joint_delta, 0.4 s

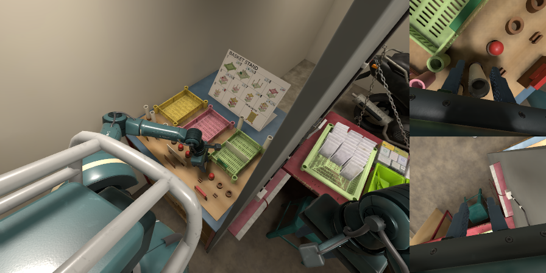R joints 132 41 -93 104 -52 106 -113, 359 -162 471, 0 0 -100, 0 100 0, 32. L joints 38 60 -57 111 -114 70 -7, 423 246 67, 16 -22 -96, -78 -63 1, 44. Torso joints 467. Base. Camera 140 -69 897, 37 44 -82, 81 -59 5

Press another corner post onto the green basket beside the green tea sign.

L500500500499500500499457 B500500500
